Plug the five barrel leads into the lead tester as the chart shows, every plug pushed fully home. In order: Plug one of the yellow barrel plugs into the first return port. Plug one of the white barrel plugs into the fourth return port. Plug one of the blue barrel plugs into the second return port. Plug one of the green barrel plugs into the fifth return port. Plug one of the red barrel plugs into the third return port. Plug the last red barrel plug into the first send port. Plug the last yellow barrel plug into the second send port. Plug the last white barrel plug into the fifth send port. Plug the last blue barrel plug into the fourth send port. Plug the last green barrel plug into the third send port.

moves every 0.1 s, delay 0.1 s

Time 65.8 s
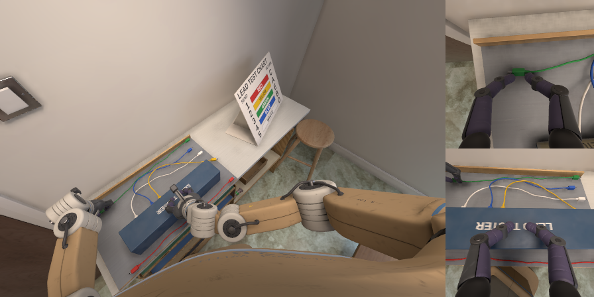C554 R457659305449569551571500571019t500482646i500518647e551600278 L382677296476594525572500569016t500517646i500484646e431610226

L500496499500501500500t500497498i500504498
L500490500500504500500t500502500i500498500
Rt500501500 L500484501498509500500t500504501i500495501
L499485502495519500500t500504501
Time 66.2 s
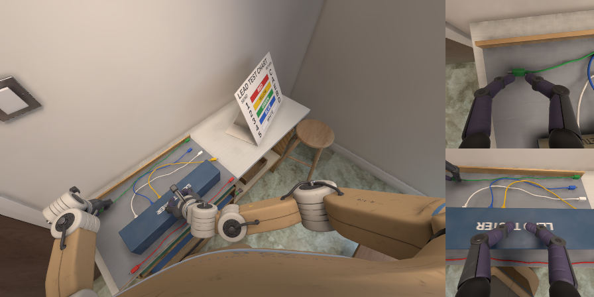C554 R457659305448569551571500571018t500483646i500517646e552600278 L382674296478594525576501565019t500519646i500483646e430610225

Rt500500501 L498489503492530500500
Ri500497500 L497494504490537500500
Rt500499501 L497496504490539500500
L497497504490540500500
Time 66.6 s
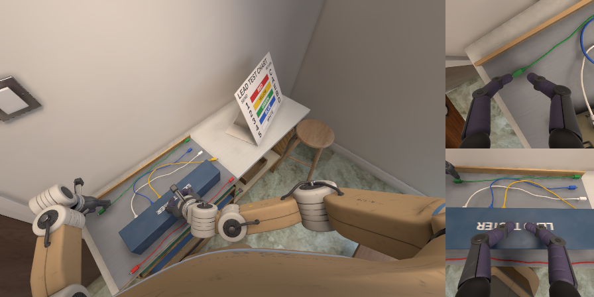C554 R457659305448569551570501571017t500483646i500517646e552600278 L381672298488597521597507522025t500521646i500480647e424609229

L498498504490541500500
Rt500498501 L499499503489540500500
Ri500499501 L500499502490539499500
Rt500497501 L500499501491535499500
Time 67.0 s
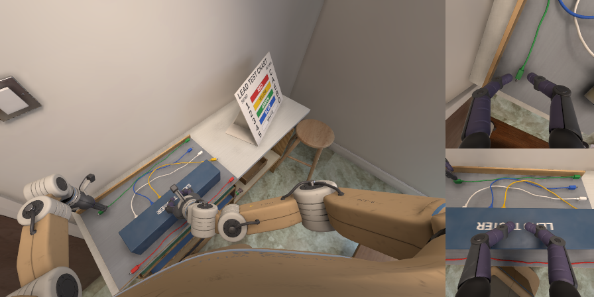C554 R457659304448569551571501571017t500483646i500516646e552600278 L380672299497600509593506464025t500521646i500480647e417606236

L500500501492531500500
Ri500500501 L501500500494523500500
Rt500497501i500501501 L500499500496514500500
hold
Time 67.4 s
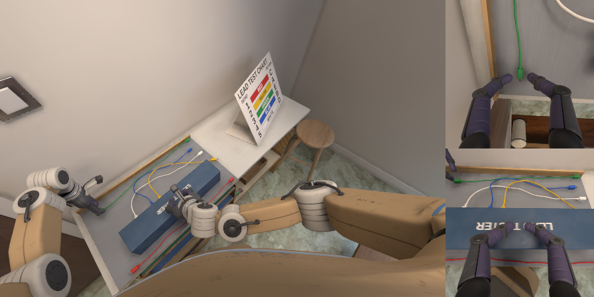C554 R457659305448569551571501571017t500482646i500516646e552600278 L380672299499600501575501434025t500521646i500480647e412604240

Ri500502501
L501498499
Ri500503501
hold
Rt500496501i500503501
Ri500504501 L501500499
Rt500496502 L501504499500499500500
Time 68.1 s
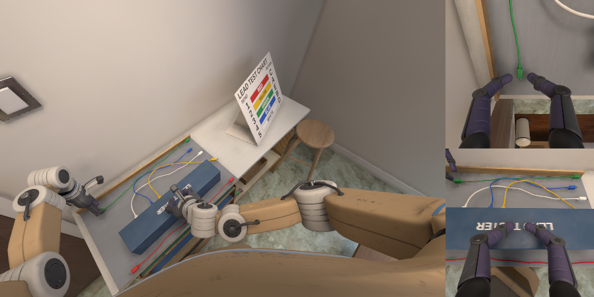C554 R457659305448569551571501571017t500482645i500516646e552600278 L380672299499600500575500434025t500521646i500480647e412604240

Ri500504502 L500509498500497500500
Ri500504502 L500513499500497500500
Rt500495502i500504502 L500514499500498500500
Ri500505502 L501511499501499500500
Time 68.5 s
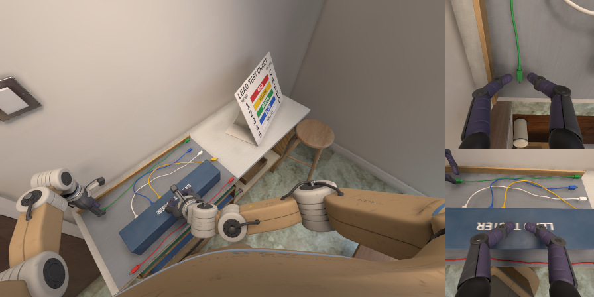C554 R457659304448569551571501571017t500483645i500517646e552600278 L380677298500600500577500436025t500521646i500480647e411603241

L501506499
Rt500494502 L501502499
L501501499500500500500t500499500
Ri500506502
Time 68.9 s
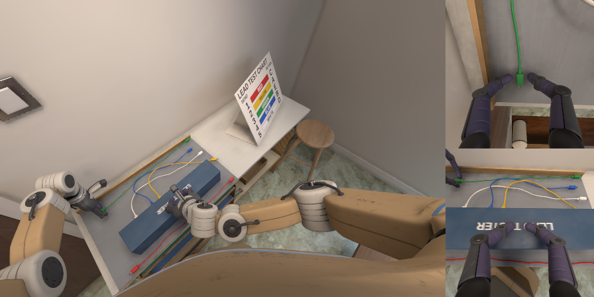C554 R457659305448569551571501571017t500483645i500517646e552600278 L380679299500600500577500436025t500521646i500480647e411603241

Ri500506503
Lt500494500i500505500
Rt500493503i500507503
Li500505500
L501500499t500494500i500505500
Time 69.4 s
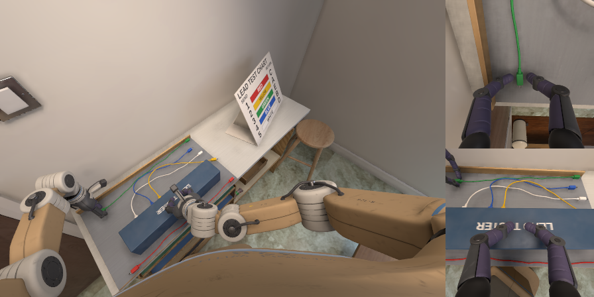C554 R457659305448569551571501571017t500483646i500516646e552600278 L380679298500600500577500436018t500518646i500483647e410603241

Rt500493502 Lt500494500i500505500
Ri500508503 Lt500494500i500505500
Ri500509503 Lt500494500i500506500
Lt500494497i500508496
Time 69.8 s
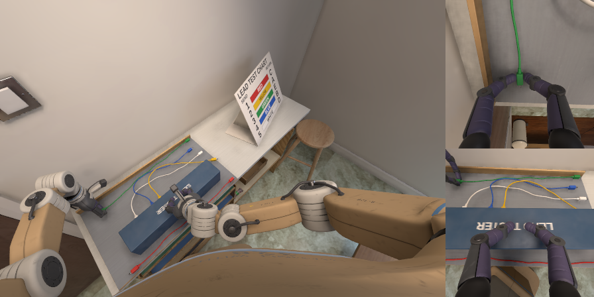C554 R457659305448569551571501571017t500483646i500516646e552600278 L380679298500600500577500436009t500513647i500487648e411603241

Rt500493502 Lt500484492i500522488
Ri500510503 Lt500476486i500534478
Lt500474485i500536477
Rt500492502i500511503
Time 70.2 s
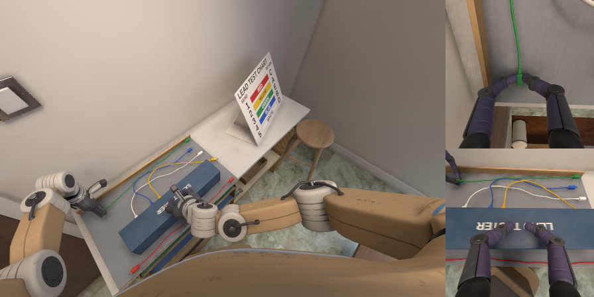C554 R457659305448569551571501571017t500483646i500516646e552600278 L380679298500600500577500436005t500511645i500489646e411603241

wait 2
Ri500512503 L501497500
L501487499
L502474499500498500500
Ri500512503 L506468498500491500500
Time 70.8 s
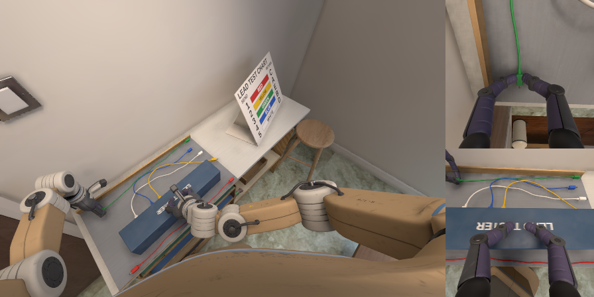C554 R457659304448569551571501571017t500483645i500517646e552600278 L380676298500600500577500437005t500511645i500489646e412604240

Ri500513503 L510470497500483500500
L515476494500474500500
L518482493499467500500
Rt500491503 L520487493499464500500
